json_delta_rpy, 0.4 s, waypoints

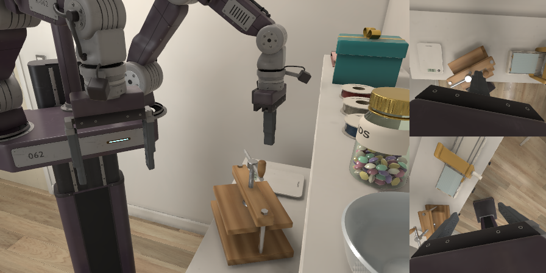R 449 47 426, 0 0 -100, 0 -100 0, 110. L 349 459 358, 5 4 -100, 56 -83 0, 0. Camera 951 -6 716, -82 37 -43, 41 91 0

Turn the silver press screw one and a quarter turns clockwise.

{"right": {"position": {"x": 0.2, "y": 0.3, "z": -0.2}}, "left": {"position": {"x": 20.0, "y": 21.4, "z": -22.6}, "rotation": {"roll": 0.9, "pitch": -1.8, "yaw": 10.5}}}
